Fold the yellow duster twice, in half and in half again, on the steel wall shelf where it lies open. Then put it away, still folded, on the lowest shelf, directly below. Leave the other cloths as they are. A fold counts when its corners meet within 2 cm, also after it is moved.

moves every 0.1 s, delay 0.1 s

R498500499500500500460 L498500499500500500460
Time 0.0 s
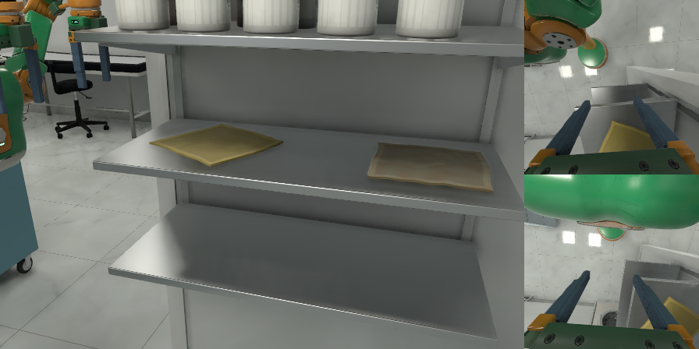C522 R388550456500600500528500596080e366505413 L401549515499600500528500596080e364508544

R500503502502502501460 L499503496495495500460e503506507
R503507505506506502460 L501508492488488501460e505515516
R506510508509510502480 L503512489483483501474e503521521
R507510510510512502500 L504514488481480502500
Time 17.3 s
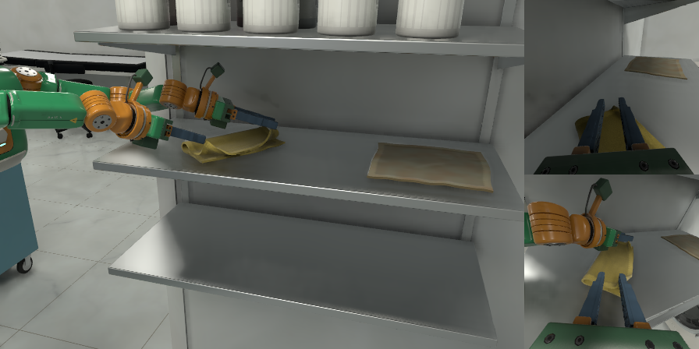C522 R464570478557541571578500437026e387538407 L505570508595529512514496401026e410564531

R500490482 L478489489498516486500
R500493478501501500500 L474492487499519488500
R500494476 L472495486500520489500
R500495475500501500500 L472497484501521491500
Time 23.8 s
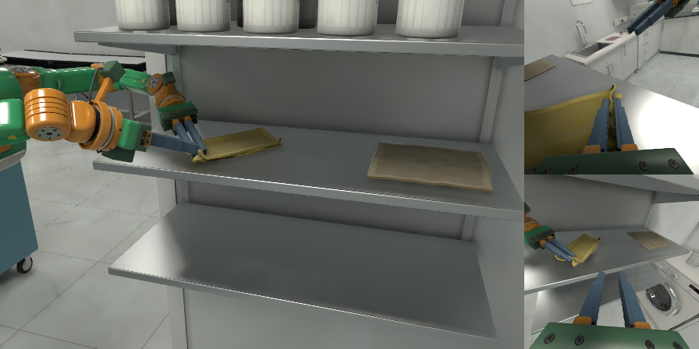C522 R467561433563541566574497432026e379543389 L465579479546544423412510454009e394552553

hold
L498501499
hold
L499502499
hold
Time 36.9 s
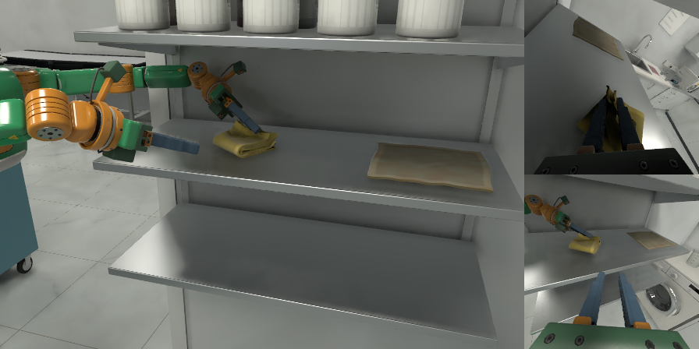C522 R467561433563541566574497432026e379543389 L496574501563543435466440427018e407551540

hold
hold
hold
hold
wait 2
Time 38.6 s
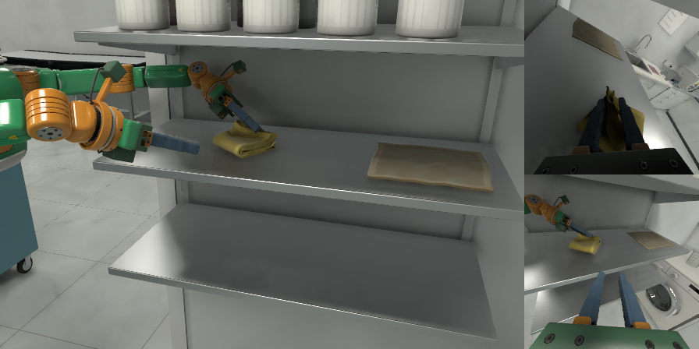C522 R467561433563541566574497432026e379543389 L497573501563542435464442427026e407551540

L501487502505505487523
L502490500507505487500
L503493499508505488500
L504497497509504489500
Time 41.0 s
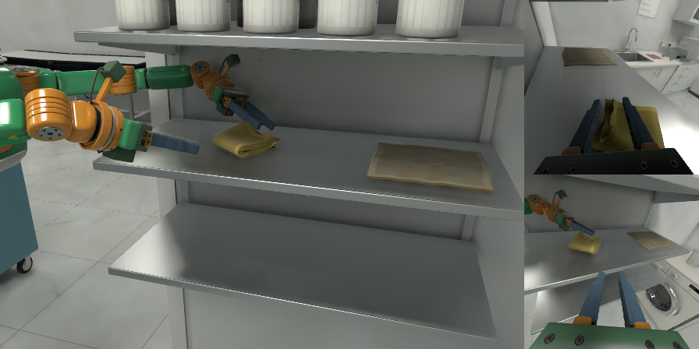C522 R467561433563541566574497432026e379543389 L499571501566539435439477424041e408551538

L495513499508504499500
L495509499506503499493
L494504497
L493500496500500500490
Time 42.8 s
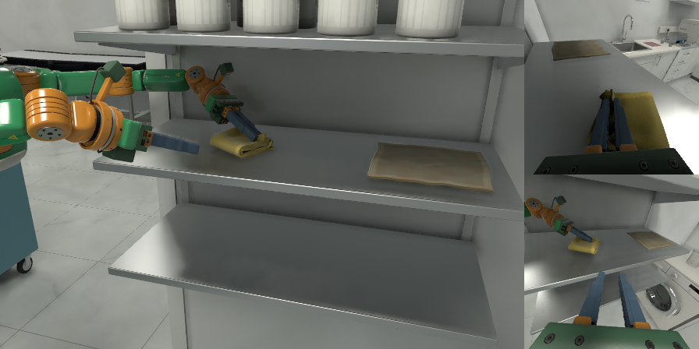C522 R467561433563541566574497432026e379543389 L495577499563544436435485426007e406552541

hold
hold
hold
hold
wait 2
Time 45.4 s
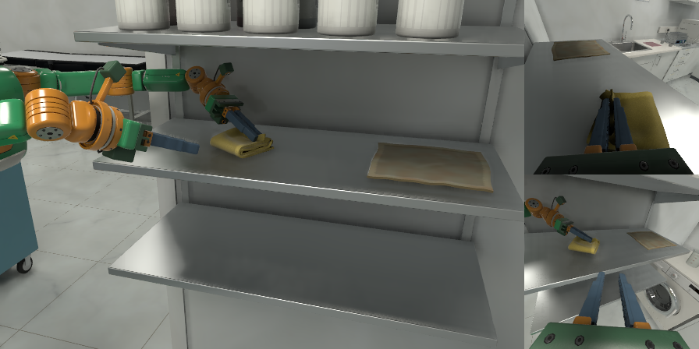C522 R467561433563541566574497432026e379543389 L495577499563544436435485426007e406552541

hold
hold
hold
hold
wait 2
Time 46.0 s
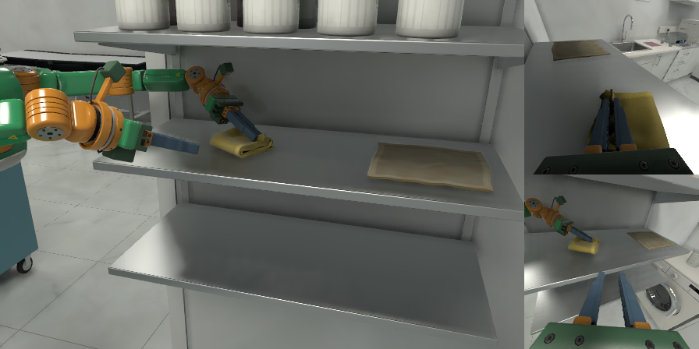C522 R467561433563541566574497432026e379543389 L495577499563544436435485426007e406552541

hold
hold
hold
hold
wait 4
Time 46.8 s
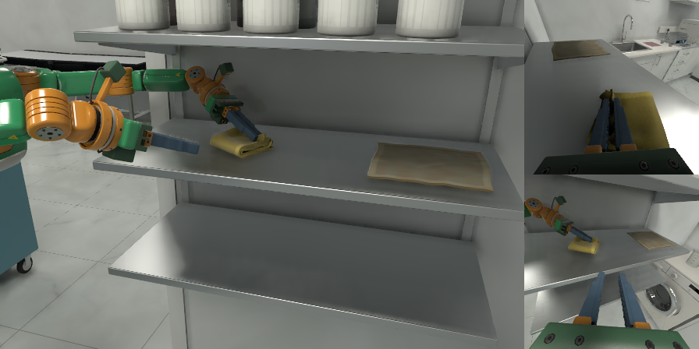C522 R467561433563541566574497432026e379543389 L495577499563544436435485426007e406552541

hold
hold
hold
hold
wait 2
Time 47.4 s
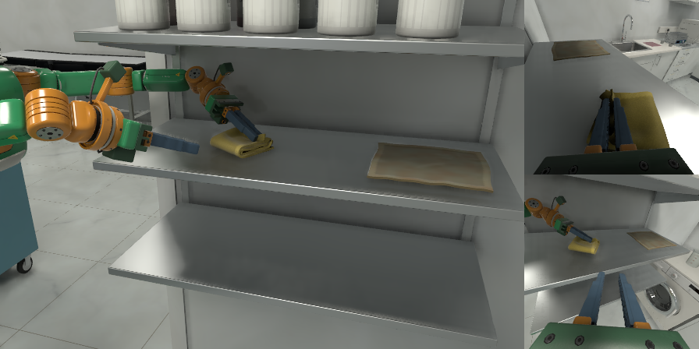C522 R467561433563541566574497432026e379543389 L495577499563544436435485426007e406552541

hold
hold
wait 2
L496492498499500498500
L493485497498501495500e494495508
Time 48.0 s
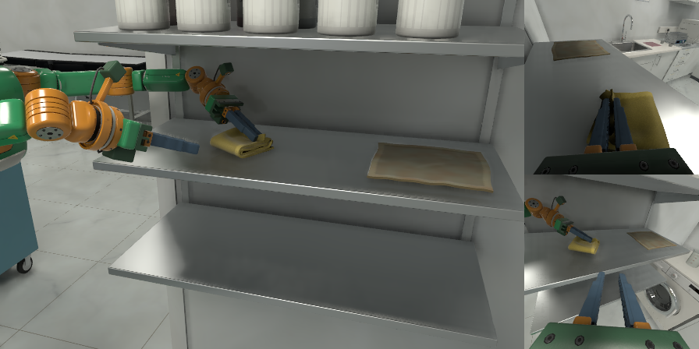C522 R467561433563541566574497432026e379543389 L495577498563544436435485426007e406552541

L490480495498502492500
L487479494498502491500
L485480493498502491500
L484483492498503492500
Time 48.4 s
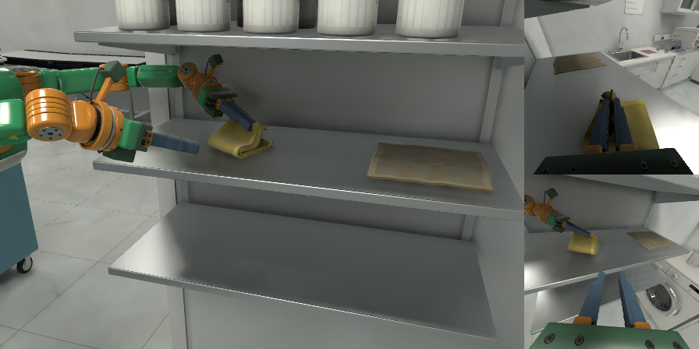C522 R467561433563541567574497432026e379543389 L492569497566535433432490428007e402551546

L484487492499503494500
L486491492499503495500
L491495495
hold
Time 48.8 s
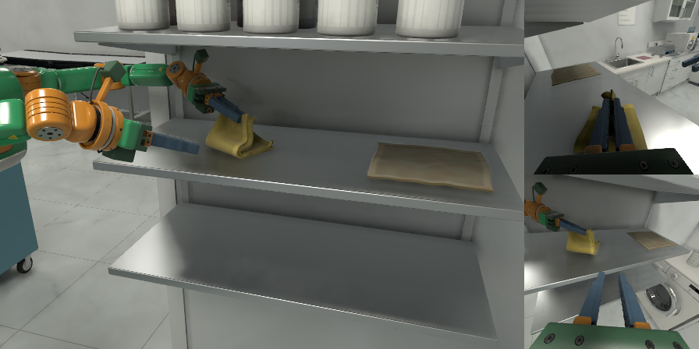C522 R467561433563541566574497432026e379543389 L486564494566528431429495430007e398551551

hold
hold
hold
L505505501500501504500
L512510503498502509500
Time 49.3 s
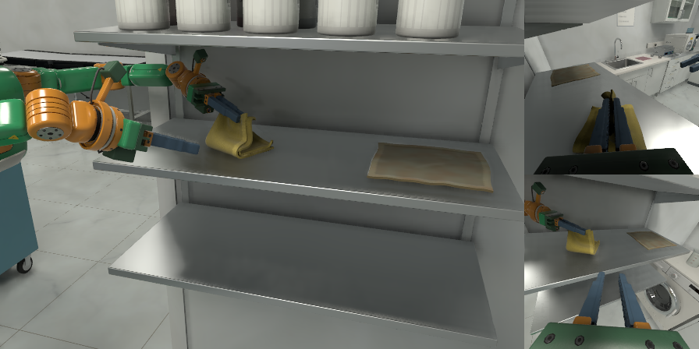C522 R467561433563541566574497432026e379543389 L486564494566528430428495430007e397551551

L514512502497501513500
L512513502496499515500
L509512502496496516500
L506512502496495516500
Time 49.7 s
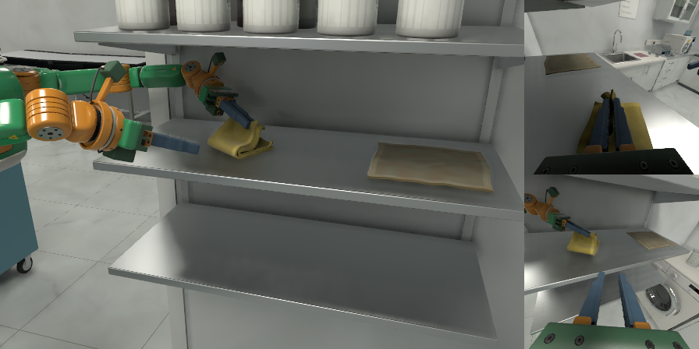C522 R468561433563541566574497432026e379543389 L492569495559535428429480432007e405551543

R497499500500500500500 L504511502496495514500
R497500500 L503510502497495511500
L501506501498497506500
hold
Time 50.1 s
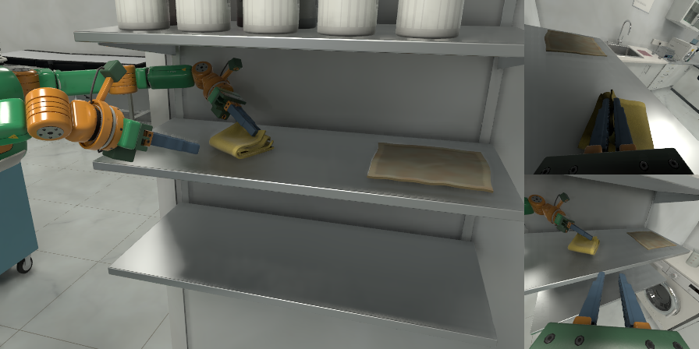C522 R467561433563541566574497432026e379543389 L495574496556543429440462430007e410550536

L497500499500499500500
hold
hold
L497499499500500500511
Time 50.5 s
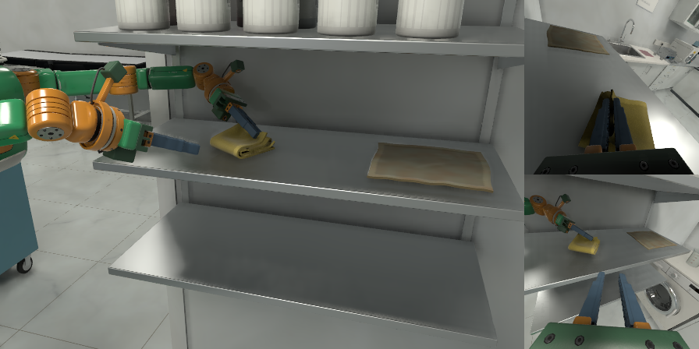C522 R468561433563541566574497432026e379543389 L495574497556543430442460429007e410551536

hold
hold
hold
L497499499500500500504
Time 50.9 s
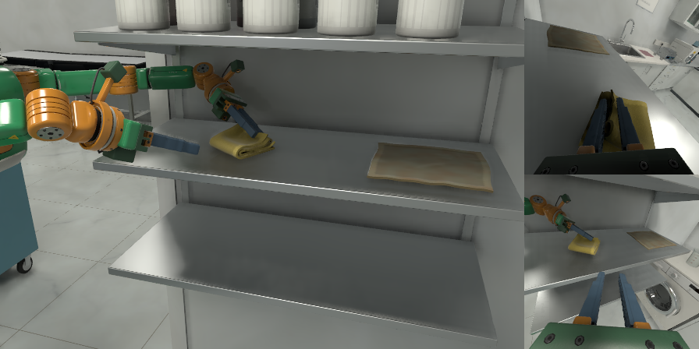C522 R468561433563541566574497432026e379543389 L495574497556543430442460429018e410551535

hold
L497498499500500499504
L500489501499502495500
L503481504498502490540
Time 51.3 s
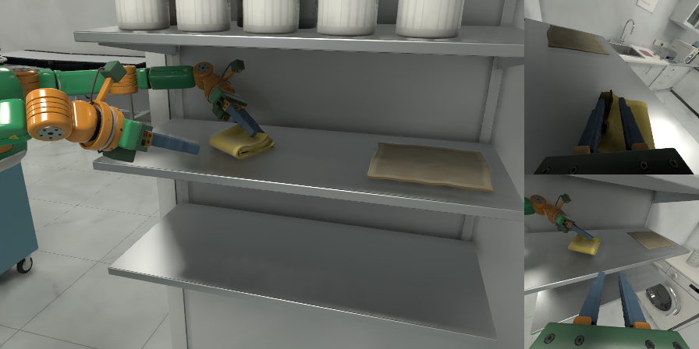C522 R467561433563541566574497432026e379543389 L495574497556543429442460429026e410550535

L508483508500498489500
L512489512502493490500
L508494509502494494500
hold
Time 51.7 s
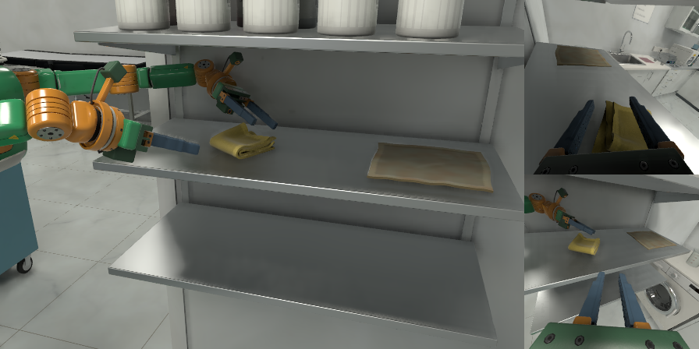C522 R468561433563541566574497432026e379543389 L500568500563535431438469428066e410550534

hold
hold
L497499499
L496501499501500500490
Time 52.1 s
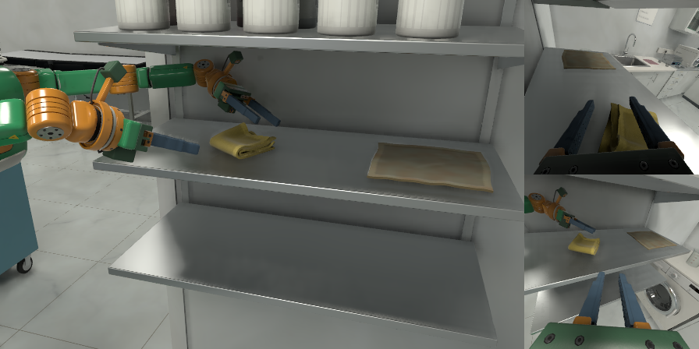C522 R468561433563541566574497432026e379543389 L501568501565534433439471426066e410550535

L492509496503501500500
L487518493505501500500
L486520493507502500500
L489517494507502500500
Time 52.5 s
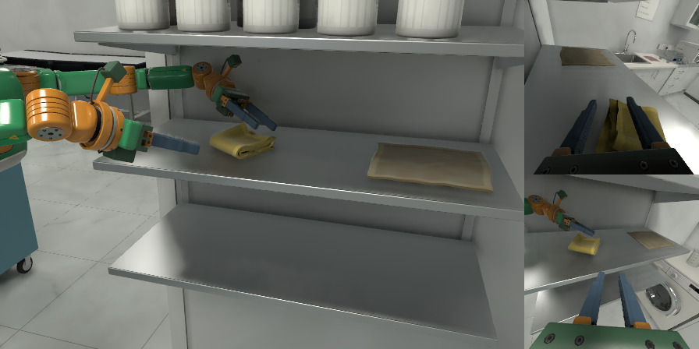C522 R468561433563541566574497432026e379543389 L500570501565536433439473426056e408552538

L493512496507502500500
L496508498507502501500
hold
hold
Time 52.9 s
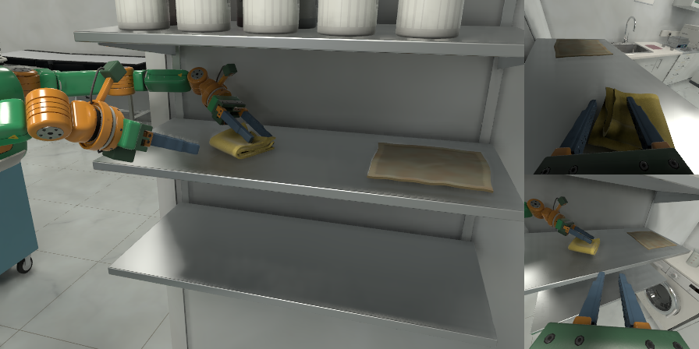C522 R467561433563541566574497432026e379543389 L497577499563543436437480425056e407552540

L497500499
hold
hold
hold
L498501499
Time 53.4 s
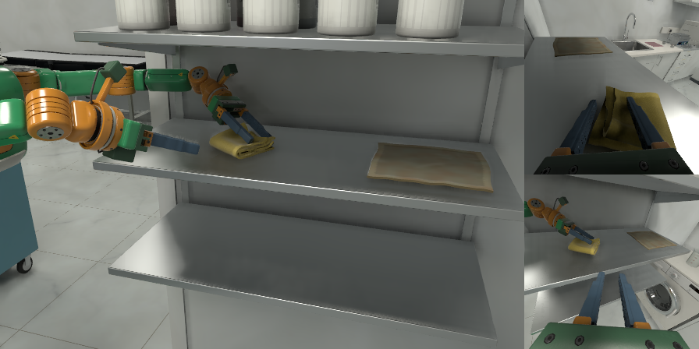C522 R467561433563541566574497432026e379543389 L497578499562545436437481425056e407552540

L498503499
hold
L498501499
hold
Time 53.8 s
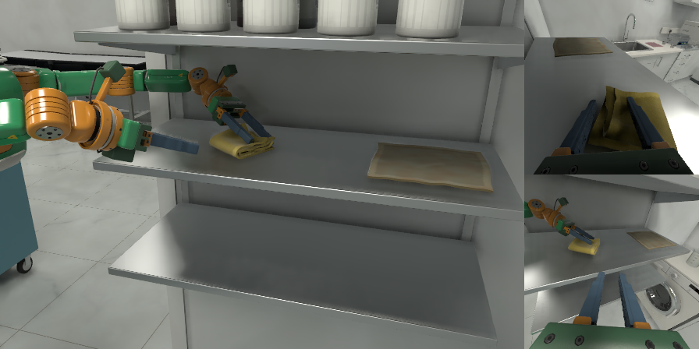C522 R467561433563541566574497432026e379543389 L497578499563545436437481425056e408552539

L498502499
hold
L498502499501500500486
hold
hold
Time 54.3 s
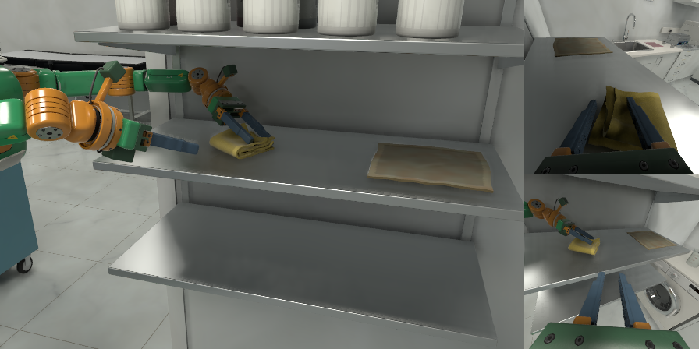C522 R467561433563541566574497432026e379543389 L497578499563545436437482425052e408552539

L498501500500500501497
L498502500500500500490
hold
L499502501501500500509
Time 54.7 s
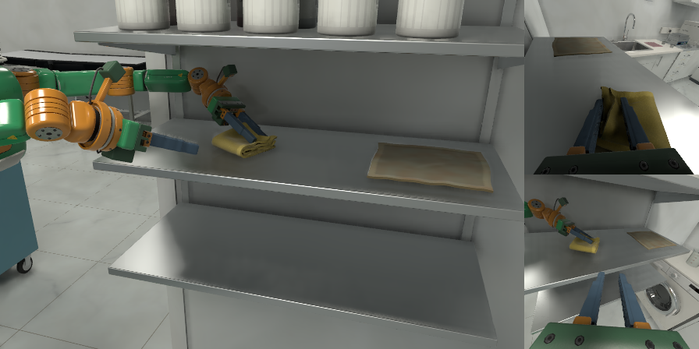C522 R467561433563541566574497432026e379543389 L496578499562545436436481425032e407552539

hold
R499500500
hold
L498501499501500500490
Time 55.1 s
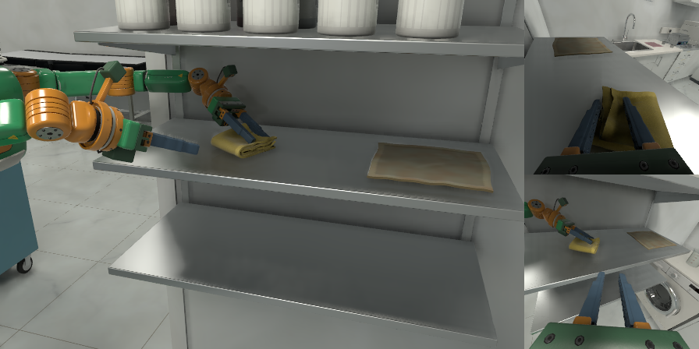C522 R467561433563541566574497432026e379543389 L497578499563545436436481425042e407552539

L498502499501500500490
L499502500501500500490
L499502501501500501490
L500503501501500501490
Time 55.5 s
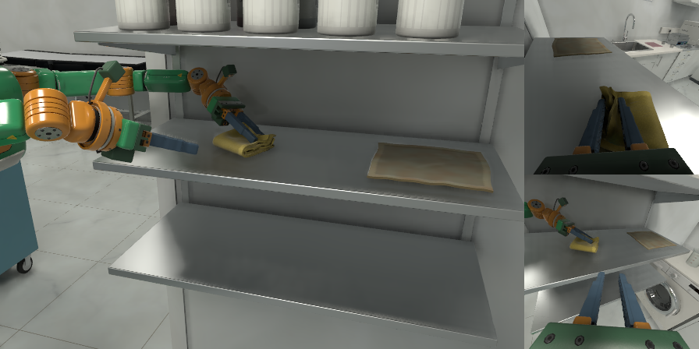C522 R467561433563541566574497432026e379543389 L496578499563545436436482425024e408552539

hold
L499503501501500500495
hold
L500503501501500500493
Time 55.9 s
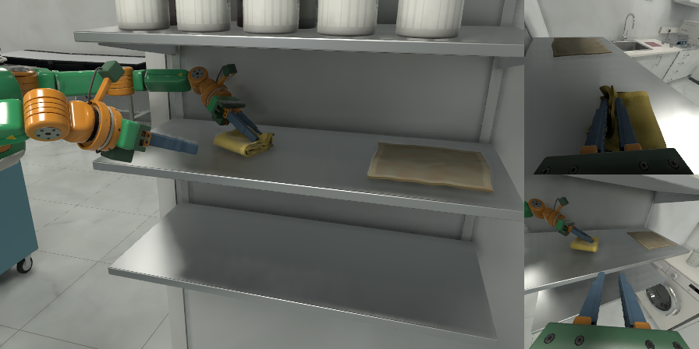C522 R467561433563541566574497432026e379543389 L496578499562545436436481425014e408552539

L500503501501500500493
L499503501501500501494
L499503501500499501494
L500503501500499500495
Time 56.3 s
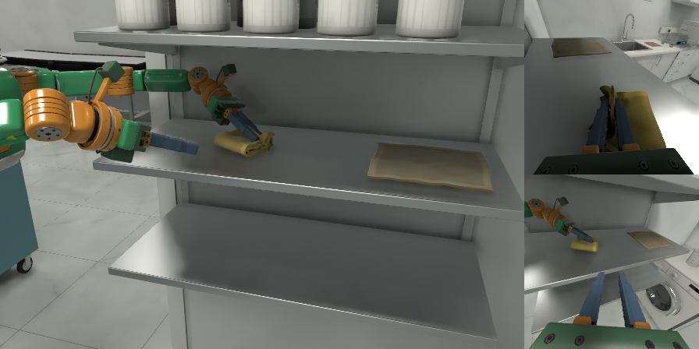C522 R467561433563541566574497432026e379543389 L496578499562545436436482425011e408552539

L499503501501500500500
hold
hold
hold
hold
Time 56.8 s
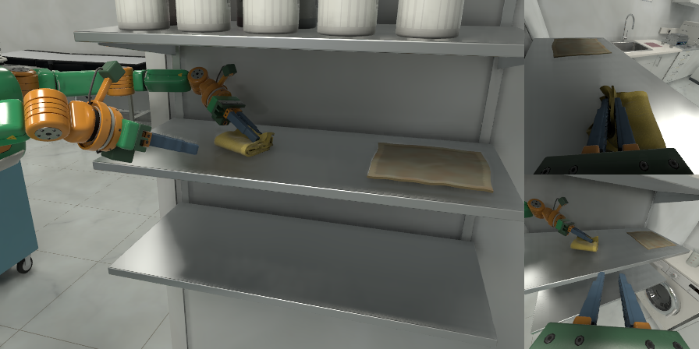C522 R467561433563541566574497432026e379543389 L496578499562544436436482425011e408552539

L498491499499500497500
L496481498496500493500
L492474495493501489500
L487470492491501486500
